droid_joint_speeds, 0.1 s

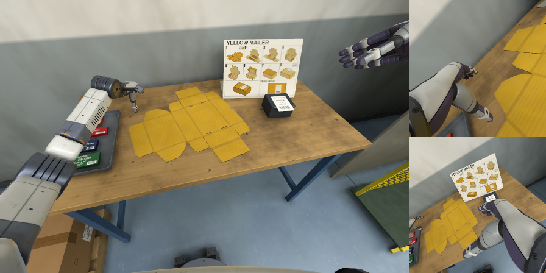R joints 13 107 6 107 -56 54 -116, 497 -350 419, 16 78 -60, 88 -39 -27, 96, tips 15 -12 123, 21 106 124, 4 106 125, -13 107 122, -28 104 102. L joints 56 28 -37 60 37 -51 11, 790 294 100, 24 -2 -97, -97 7 -24, 96, tips 15 12 123, 21 -106 124, 4 -106 125, -13 -107 122, -28 -104 102. Torso joints 671. Base. Head -2 49. Camera 128 -2 580, 66 -2 -75, -3 -100 0

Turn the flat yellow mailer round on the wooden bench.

[0.24, -0.23, -0.52, -0.03, 0.54, -0.58, 1.12, 0.00, 0.000, 0.000, 0.000, 0.000, 0.000, 0.000, 0.000, 0.000, 0.000, 0.000, 0.000, 0.000, 0.000, 0.000, 0.000, 0.01, 0.01, 0.00, 0.02, 0.01, -0.02, 0.00, 0.00, 0.000, 0.000, 0.000, 0.000, 0.000, 0.000, 0.000, 0.000, 0.000, 0.000, 0.000, 0.000, 0.000, 0.000, 0.000, -0.012, 0.000, 0.000, 0.00, 0.00, 0.00]
